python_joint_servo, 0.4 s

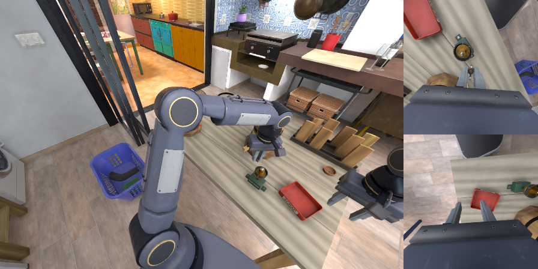R joints -16 4 -6 104 -20 76 32, 377 -233 210, 0 1 -100, 30 96 0, 44. L joints -22 37 11 82 -25 73 73, 478 27 158, 0 0 -100, -53 85 0, 13. Torso joints 439. Base. Camera 43 40 657, 62 36 -70, 50 -86 0
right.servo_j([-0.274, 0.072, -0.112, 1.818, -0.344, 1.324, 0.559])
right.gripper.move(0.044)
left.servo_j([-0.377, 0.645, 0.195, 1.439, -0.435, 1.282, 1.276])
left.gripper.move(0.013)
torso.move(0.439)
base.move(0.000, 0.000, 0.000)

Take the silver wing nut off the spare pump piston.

right.servo_j([-0.340, 0.190, -0.061, 1.783, -0.335, 1.283, 0.693])
left.servo_j([-0.228, 0.584, 0.102, 1.440, -0.408, 1.260, 1.272])
left.gripper.move(0.000)
